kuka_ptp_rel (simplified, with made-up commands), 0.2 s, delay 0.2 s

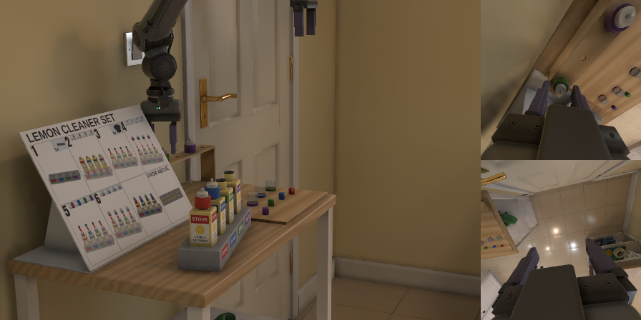R joints -38 111 22 127 -66 3 138, 348 -394 410, 0 0 -100, 0 -100 0, 94. L joints 64 36 -103 73 -57 -11 62, 482 271 146, 0 0 -100, -90 -44 0, 44. Torso joints 760. Base. Camera -477 1834 505, 42 -88 -21, -90 -43 -1

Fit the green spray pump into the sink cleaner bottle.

L: PTP_REL {A1 -0.42, A2 -0.40, A3 -0.09, A4 -0.79, A5 0.47, A6 0.10, A7 -0.33}
